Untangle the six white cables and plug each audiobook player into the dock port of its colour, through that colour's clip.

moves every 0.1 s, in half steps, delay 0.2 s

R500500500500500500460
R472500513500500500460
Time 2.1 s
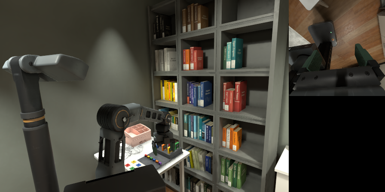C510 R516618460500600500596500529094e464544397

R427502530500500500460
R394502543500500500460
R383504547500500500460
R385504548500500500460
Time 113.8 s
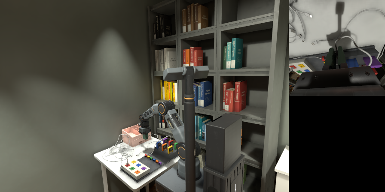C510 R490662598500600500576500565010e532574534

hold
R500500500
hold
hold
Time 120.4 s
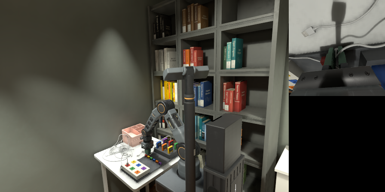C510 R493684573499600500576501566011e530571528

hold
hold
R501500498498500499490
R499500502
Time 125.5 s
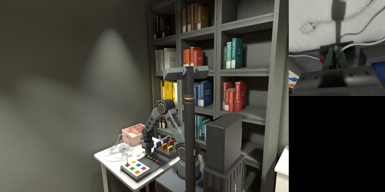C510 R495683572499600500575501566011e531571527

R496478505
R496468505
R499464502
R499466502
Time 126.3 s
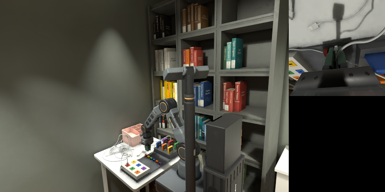C510 R494675573499600500575501566010e533568524

R478466499
R454434499
R443416495499500497500
R445420494497500497500
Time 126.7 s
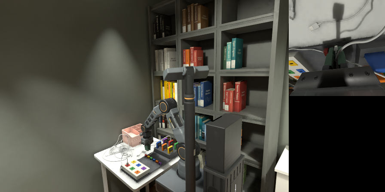C510 R492673573499600499575501566010e533568523

R457418484495500496500
R471416473495500496500
R485416460495500496500
R499422455493500497500
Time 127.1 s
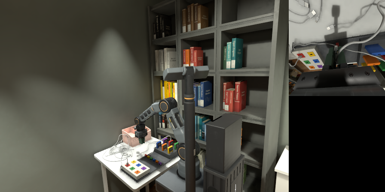C510 R482655571502600498575500566010e533566518

R524440458493500497500
R550460468494500495500
R577480476495500496500
R592494483495500496500
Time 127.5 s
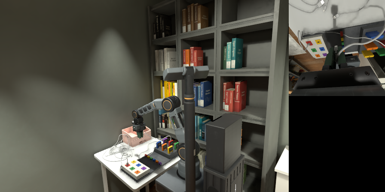C510 R481640562504600494575501566010e538562511

R600500485494500495500
R601504487494500493500
R601510492494500493500
R601514496495500496500
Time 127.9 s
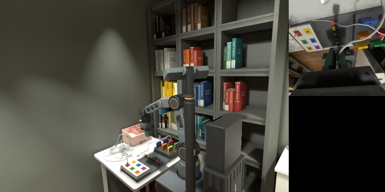C510 R499637558507599490575501566010e548558503

R599516500495500496500
R599516500495500496500
R589522499496500494500
R572528501496500494500
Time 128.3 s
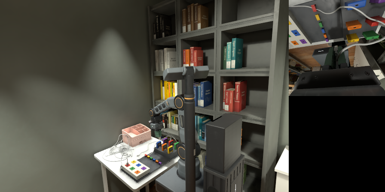C510 R520639557510599487576501565010e555557497

R555536501
R539542502
R526540501
R520536500
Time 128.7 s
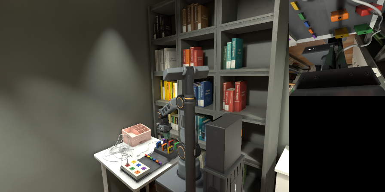C510 R535645557513598484576500565010e557557495

R513524500
R507514499
R502504501
R502502501
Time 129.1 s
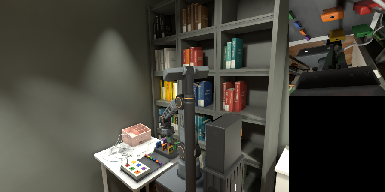C510 R540652557513598484576500565010e557557498

hold
R500500500
hold
hold
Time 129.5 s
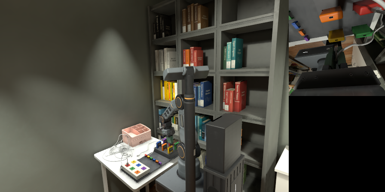C510 R540653557513598485576500565010e556557498

R502506501497500512500
R502514501496502522500
R504518502496504527500
R502518501499504526500
R502516501499502517500
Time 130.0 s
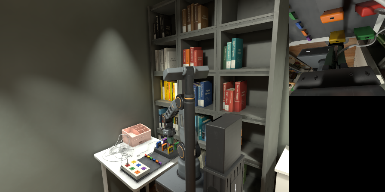C510 R541655558503598483576509565010e557557499

R502514501498500508500
R500508500
hold
hold
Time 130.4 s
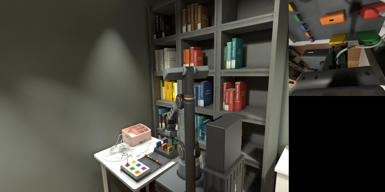C510 R541658558493598481575518564010e557557501

R500500500
R500502500
R500506500
R500510500
R500508500
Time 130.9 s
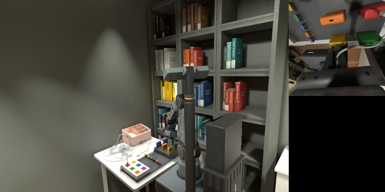C510 R541658558493598481575518564010e557557501

hold
hold
R500502500
R500504500
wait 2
R501504498
R503504497
R504504495
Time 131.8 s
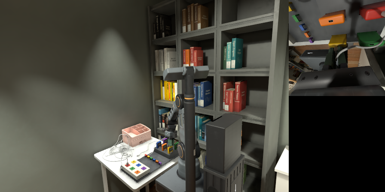C510 R541659558492598481575518564010e557557502

R505504494
R505504494
R504504495
hold
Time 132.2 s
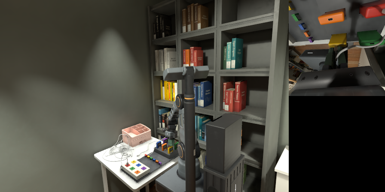C510 R542659557492598482575518564010e557557501

R502504496
hold
hold
R501504503
